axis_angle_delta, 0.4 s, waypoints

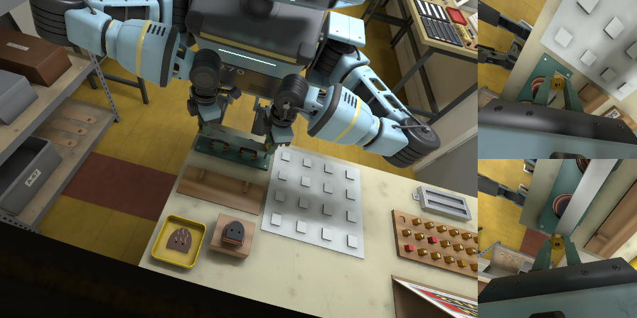R 343 -73 79, 0 0 -100, 76 65 0, 25. L 343 138 79, 0 2 -100, 92 38 1, 26. Base. Camera 794 61 650, -55 0 -84, -23 96 15

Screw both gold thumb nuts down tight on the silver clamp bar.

right rotation: 0.05 0.21 -0.98 1.1; gripper: 1.6
left position: 0.0 0.0 0.0; rotation: -0.04 0.05 -1.00 1.1; gripper: 1.6
base: 0.0 0.0 0.0
